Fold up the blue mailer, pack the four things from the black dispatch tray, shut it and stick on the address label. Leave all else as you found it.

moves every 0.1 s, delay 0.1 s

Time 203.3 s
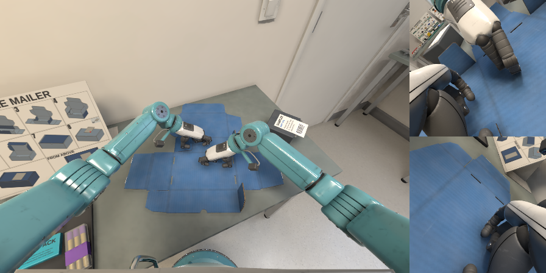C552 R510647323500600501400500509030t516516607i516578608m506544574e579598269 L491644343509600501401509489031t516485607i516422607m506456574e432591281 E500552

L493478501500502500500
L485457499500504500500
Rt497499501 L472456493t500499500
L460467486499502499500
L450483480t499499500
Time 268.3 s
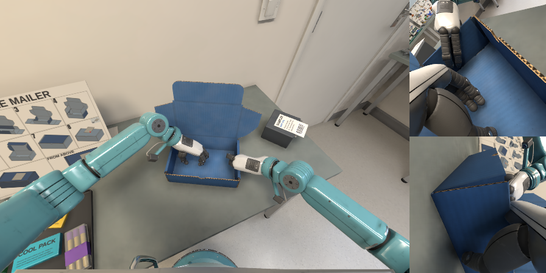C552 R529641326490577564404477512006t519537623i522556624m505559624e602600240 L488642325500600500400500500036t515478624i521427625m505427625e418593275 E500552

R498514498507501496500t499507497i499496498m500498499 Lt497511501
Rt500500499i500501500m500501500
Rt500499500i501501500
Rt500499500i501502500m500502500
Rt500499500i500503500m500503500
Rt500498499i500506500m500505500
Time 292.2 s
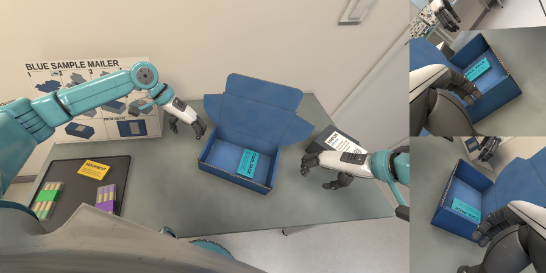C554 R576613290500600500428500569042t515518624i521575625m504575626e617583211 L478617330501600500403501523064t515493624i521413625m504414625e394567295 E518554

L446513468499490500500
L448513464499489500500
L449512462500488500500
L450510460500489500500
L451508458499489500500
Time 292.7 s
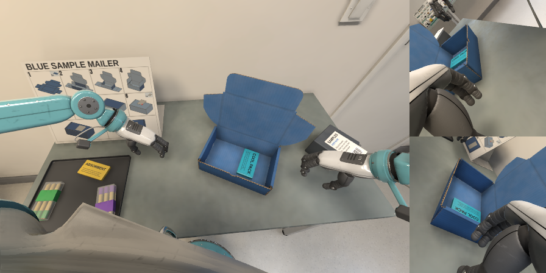C554 R576613290500600500428500569042t515518624i521575625m504575626e617583211 L452623314501600500400501504064t515493624i521413625m504414625e375550277 E518554

L453507456499488500500e491443471
L454506456500488501500e495454469
L454505457500488501500e495469461
L457505459500489500500e495481454
L473503473500493500500e497492467
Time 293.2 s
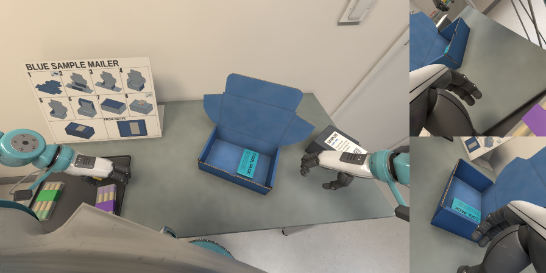C554 R576613291500600500428500569042t515518624i521575625m504575626e617583211 L424627289500600500402500480064t515493624i521413625m504414625e369521254 E518554

hold
L499501498499500500500
hold
hold
L500514499
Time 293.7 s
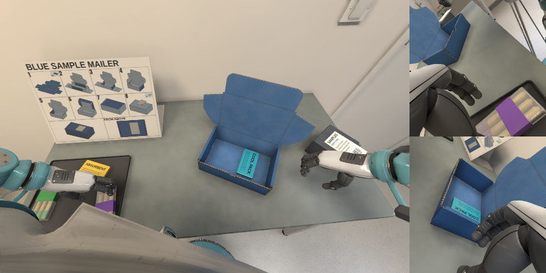C554 R576614291500600500428500569042t515518624i521575625m504575626e617583211 L420627284500600500403501476064t515493624i521413625m504414625e369521251 E518554

L500528500
L500528501
L500521500
L500514499
L500509500
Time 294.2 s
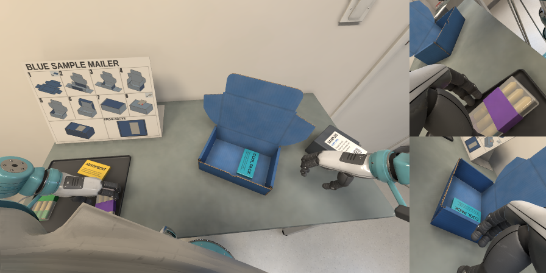C554 R576613291500600500428500569042t515518624i521575625m504575626e617583211 L420639284500600500403500476064t515493624i521413625m504414625e367531256 E518554

hold
L500501500
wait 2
Lt500496500i500503500m500503500
Lt500493500i500506500m500505500
hold
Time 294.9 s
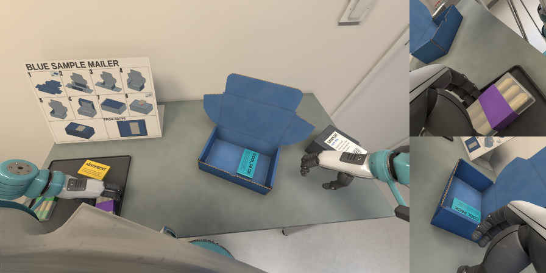C554 R576613291500600500428500569042t515518624i521575625m504575626e617583211 L420640284500600500403500476062t515491624i521415625m504415625e367532256 E518554

Lt500495500i500505500m500505500
Lt500496500i500505500m500505500
Lt500496500i500505500m500505500
Lt500497500i500502500m500501500
Lt501490499i500505499m500502499
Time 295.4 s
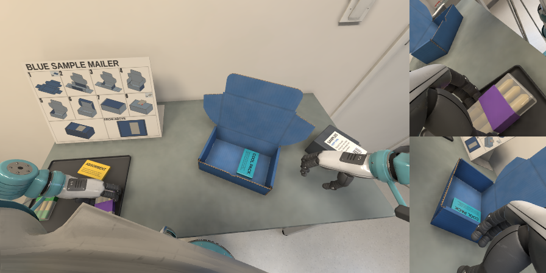C554 R576613291500600500428500569042t515518624i521575625m504575626e617583211 L420640284500600500403500476051t515487624i521421625m504421626e367532256 E518554

Lt501482498i500509499m500504499
Lt501481497i499511498m500505498
Lt501480497i499512499m500507499
L500499500i499513499
L500491500
L502482502i500513498
L510473510500503500500
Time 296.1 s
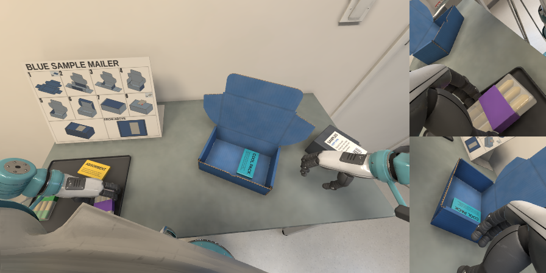C554 R576613291500600500428500569042t515518624i521575625m504575626e617583211 L420638284500600500403500476049t515485624i521421626m504421625e368531255 E518554

L519468520500506500500
L530477532499508500500
L539488541499510500500
L545493546500512500500
L546493547501512500500
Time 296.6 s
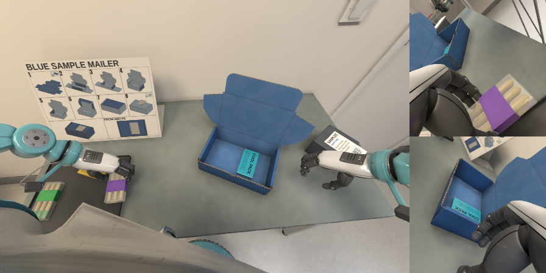C554 R576613291500600500428500569042t515518624i521575625m504575626e617583211 L437627301500600499400500493049t515485624i521422625m504421625e370532268 E518554

L547491546501511499500
L549489543501511499500
L551487539500511500500e531551538
L552486536500511500500e540542542
L554485533501511500500e546533543
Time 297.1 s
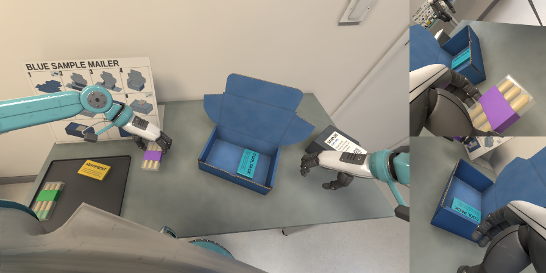C554 R576613291500600500428500569042t515518624i521575625m504575626e617583211 L461622322500600499401500512049t515485624i521422625m504421625e380557283 E518554

R500500500 L556486529501510500500e551525541
L559490520501510500500
L562494509501509500500
L564497498500508500500
L564500492500507500500
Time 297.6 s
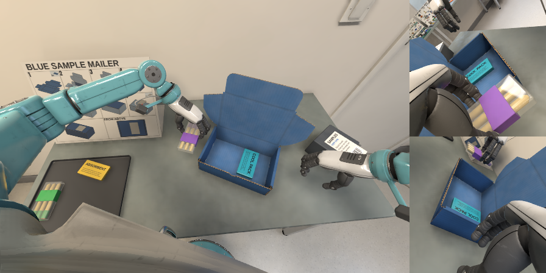C554 R576613291500600500428500569042t515518624i521575625m504575626e617583211 L492616332500600500405500530049t515485624i521422625m504421625e407570304 E518554

L563506490501506499500
L559513489501505499500
L542532492500504500500e540512501
L523549496e526516494
L508549498501501499500
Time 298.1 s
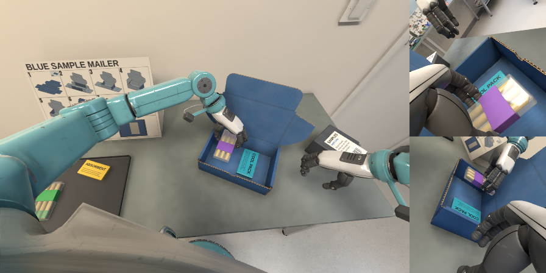C554 R576613291500600500428500569042t515518624i521575625m504575626e617583211 L521629328499600499408500539049t515485624i521422625m504421625e437577309 E518554

L501538499
L499523500
L499512500
L500505500
L500502500
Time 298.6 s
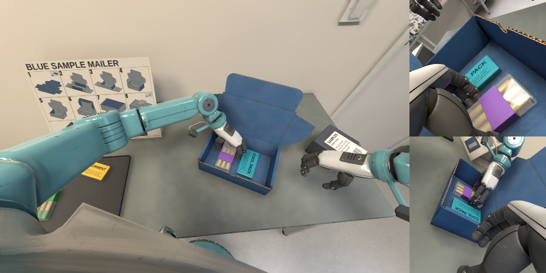C554 R576613291500600500428500569042t515518624i521575625m504575626e617583211 L521640328500600500408500540049t515485624i521422625m504421625e439582306 E518554

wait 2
Lt501489499i500507499m500504499
Lt500499500i500501500m500501500
Lt500501500i500499500m500499500
Lt500501500i500498500m500498500
Lt500502500i500498500m500497500
Lt500502500i500497500m500497500
Lt500507500i500494500m500494500
Lt500505500
hold
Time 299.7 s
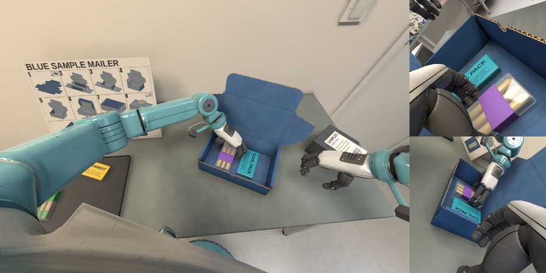C554 R576613291500600500428500569042t515518624i521575625m504575626e617583211 L521641328500600500408500540060t515491624i521416625m504415626e439582306 E518554

hold
L500488500
L500462500t501500500
L493445502500499500500
L478445504499498500500
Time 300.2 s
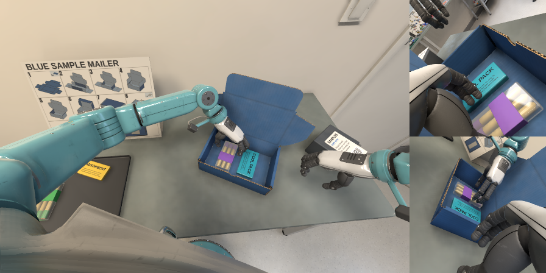C554 R576613291500600500428500569042t515518624i521575625m504575626e617583211 L520627328500600501408500539065t515493624i521413625m504413625e436577309 E518554

L462459506499497500500
L447479509500496500500e452486496
L439493510499495500500e447488489
L436499509499494500500
L436502505499494501500
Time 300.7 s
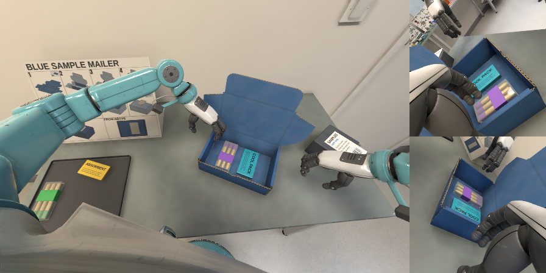C554 R576613291500600500428500569042t515518624i521575625m504575626e617583211 L493616332501600500405501531065t515493624i521413625m504413625e411570305 E518554

L436505498500495501500
L436507490500495500500
L438508483499495500500
L440509478499495500500
L441509476500495500500
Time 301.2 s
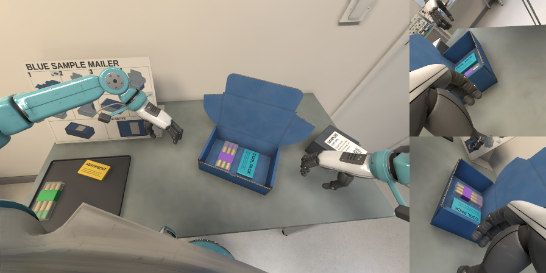C554 R576613291500600500428500569042t515518624i521575625m504575626e617583211 L462619327501600500403501523065t515493624i521413625m504413625e389564292 E518554

L440509476500495501500
L440509476499495501500
L441509476499495500500
L442508475500495500500
L442507473500495500500e493457477
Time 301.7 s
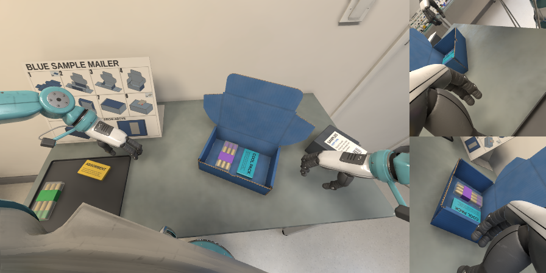C554 R576613291500600500428500569042t515518624i521575625m504575626e617583211 L430624314501600500401501513065t515493624i521413625m504413625e372541273 E518554

L442505471500495500500e496465477
L442503470500495500500
L443503469499495501500
L443503469500495501500e496490473
L443503468500495500500e494500467
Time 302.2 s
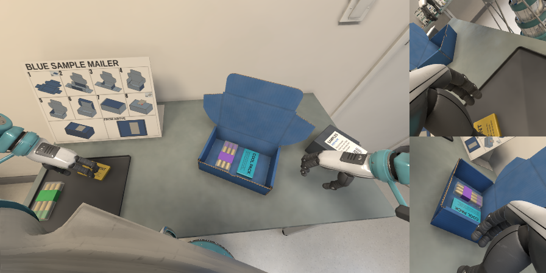C554 R576613291500600500428500569042t515518624i521575625m504575626e617583211 L399626298500600500400500503065t515493624i521413625m504413625e370522261 E518554

L445503469500495500500e494507467
L449504470499495500500e496510470
L461503477499496501500e497510478
L481502488499498501500
hold
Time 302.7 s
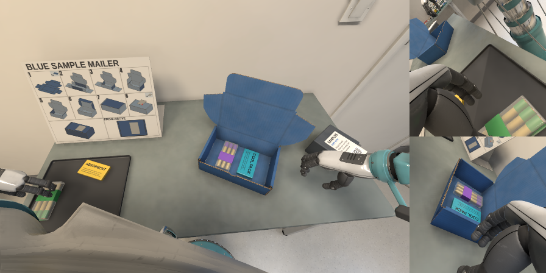C554 R576613291500600500428500569042t515518624i521575625m504575626e617583211 L374627284500600500400500494065t515493624i521413625m504413625e367526245 E518554

hold
hold
L499514500e498513503
L498527500e497524505
L499528501e498523505
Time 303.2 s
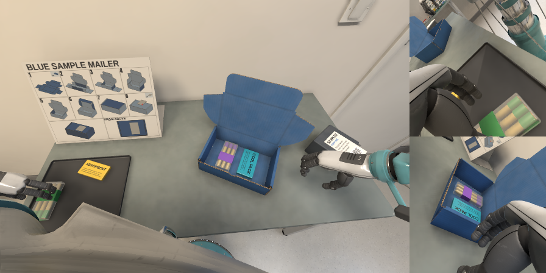C554 R576614291500600500428500569042t515518624i521575625m504575626e617583211 L374631284500600500400500494065t515493624i521413625m504413625e367528245 E518554

L500521500
L500514500
L500509500
L500505500
hold
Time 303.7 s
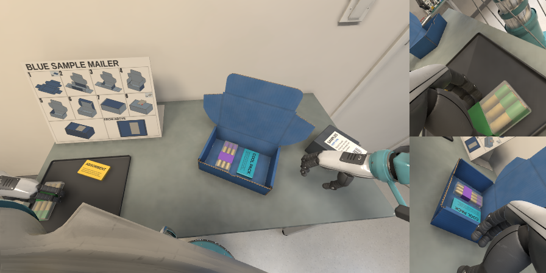C554 R576613291500600500428500569042t515518624i521575625m504575626e617583211 L374640284500600500400500494065t515493624i521413625m504413625e366535249 E518554

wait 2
Lt500495500i500505500m501505500
hold
Li500505500m500505500
Lt500496500i500505500m500505500
Lt500496500i500505500m500505500
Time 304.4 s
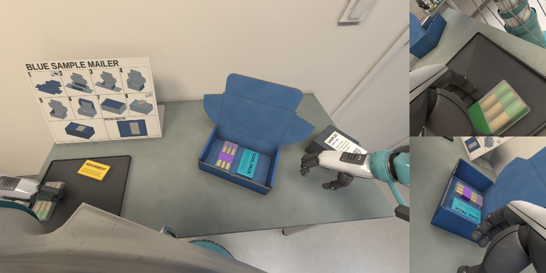C554 R576613291500600500428500569042t515518624i521575625m504575626e617583211 L373640284500600500400500494055t515489624i521418625m504418626e366536249 E518554

Lt500496500i500505500m500505500
Lt500499500i500501500m500501500
Lt500492499i500504499m500502499
Lt501485498i500508499m500504499
Lt501480497i499511498m500506498
hold
Lt501481497i499513498m500508498
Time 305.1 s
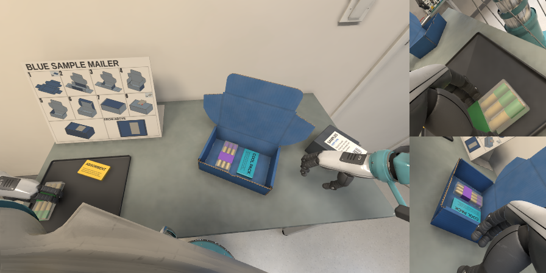C554 R576613291500600500428500569042t515518624i521575625m504575626e617583211 L373640284500600500400500494049t516486624i521422625m504421625e367536249 E518554

hold
hold
L500491500
L502481501
L512472507500501500500
L525469515500502500500
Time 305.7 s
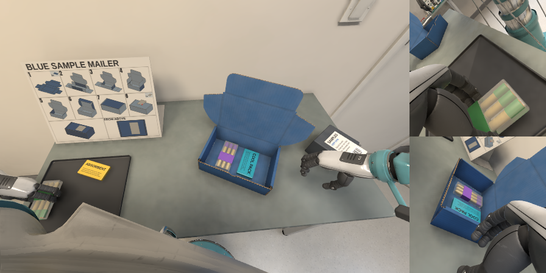C554 R576613291500600500428500569042t515518624i521575625m504575626e617583211 L374636284500600500400500494049t516486624i521422625m504422625e367533246 E518554

L540478524500504500500
L551489530500505499500
L556495532500506499500
L556496532500506500500
L556496533500505500500
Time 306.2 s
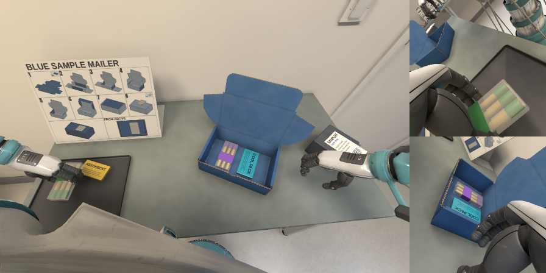C554 R576613291500600500428500569042t515518624i521575625m504575626e617583211 L399627298500600500400500503049t516486624i521422625m504422625e367531253 E518554

L556496533500505499500
L557496531500505499500
L558494529501505499500
L559492527501505500500
L559491525500505500500
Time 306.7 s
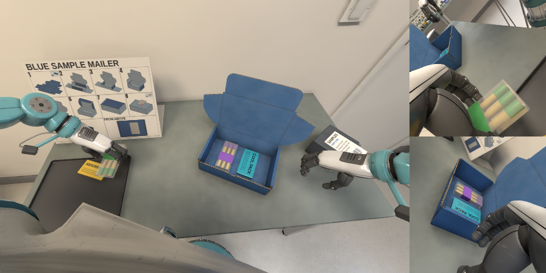C554 R576613291500600500428500569042t515518624i521575625m504575626e617583211 L426625314500600500401500512049t516486624i521422625m504422625e371539269 E518554

L560490523500505499500
L560490522500505499500t500481497
L560490522501505500500e533514543
L560490522501505500500
L561490520500505500500
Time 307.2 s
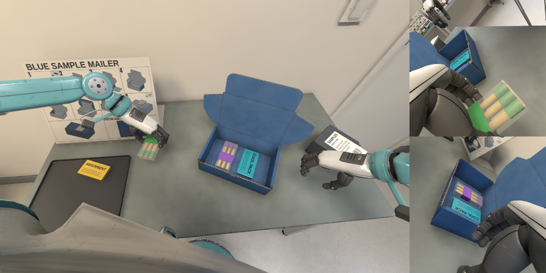C554 R576613291500600500428500569042t515518624i521575625m504575626e617583211 L462619328500600500403500523049t515486624i521422625m504422625e388551296 E518554

L561492514500505500500
L562495504501504499500e544506531
L563497494501504499500e544504526
L563499486500504500500e545505522
L562500482500504500500e547506518
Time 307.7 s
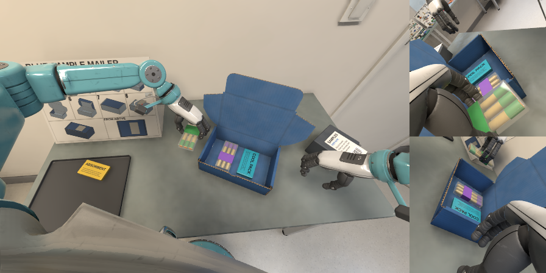C554 R576613291500600500428500569042t515518624i521575625m504575626e617583211 L495616330500600500405500531049t515486624i521422625m504422625e413555312 E518554

L562501480501504499500e549505515
L562501481501503499500e552504512
L561503481500503500500e555505508
L558507482500504500500e555507502
L545525486e545516496
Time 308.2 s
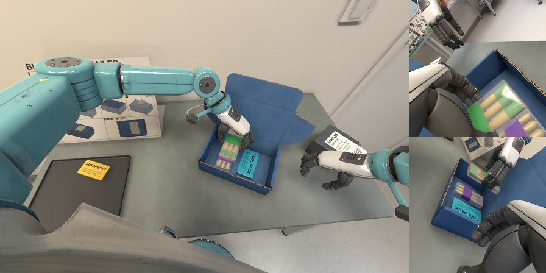C554 R576613290500600500428500569042t515518624i521575625m504575626e617583211 L525617321499600499407500537049t515486624i521422625m504422625e436556318 E518554

L529543490500502499500e532525490
L513544496e518524490
L503533499501500499500
L499520500
L499511500
